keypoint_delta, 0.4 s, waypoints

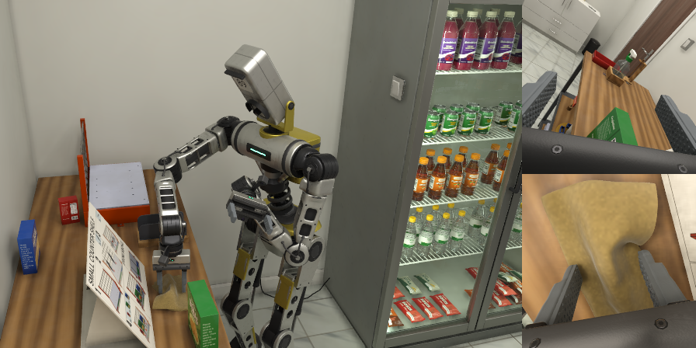R -233 975 1267, 2 99 -15, -99 0 -13, 60. L 5 716 1235, 16 6 -99, -90 -39 -17, 104. Base. Camera 1849, 2 41 91, 100 -4 0

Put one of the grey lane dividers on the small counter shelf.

R494417502471500496528501504 L500500500 B500500500
